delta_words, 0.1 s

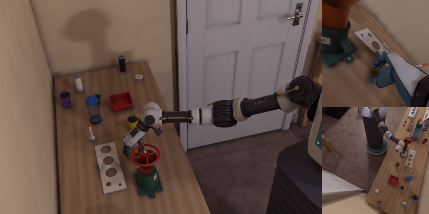R -178 1241 1152, 0 100 0, -88 0 -47, 22, tips 15 27 124, 24 64 125, 6 65 125, -10 43 56, -22 42 51. Base. Camera 2097, -3 64 77, 100 5 0

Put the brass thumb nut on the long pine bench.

R down 4 near 1 tipaway 0 close 15t501514496i499492498m500494498r500500500l500500500 B500500500
